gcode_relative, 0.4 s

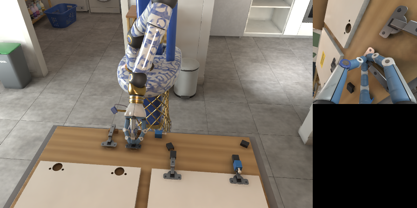R 550 116 843, 69 10 -72, -71 -10 -69, 5, tips 0 -4 146, 12 6 147, -12 6 147. Base. Camera 1161 354 1549, -76 -18 -62, -23 97 0

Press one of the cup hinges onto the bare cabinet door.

G91 G1 X5.4 Y0.0 Z18.4 A0.0 B0.0 C0.0 S0.0
M100 (thumb) 0.0 9.3 -4.5
M100 (index) -12.0 -6.7 -8.2
M100 (middle) 12.1 -6.8 -8.2
